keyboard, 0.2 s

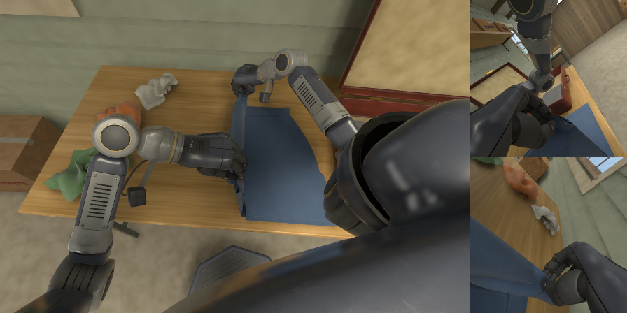R 27 563 575, -3 97 25, -92 -13 37, 0, tips 17 45 121, 21 59 125, 4 58 124, -13 53 122, -27 55 109. L -2 435 199, 43 90 1, -90 43 -2, 0, tips 17 -46 121, 19 -60 127, 4 -52 124, -13 -50 122, -27 -52 109. Base. Head -29 60. Camera 1500, 0 87 49, 100 0 0

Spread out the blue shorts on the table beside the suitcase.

-
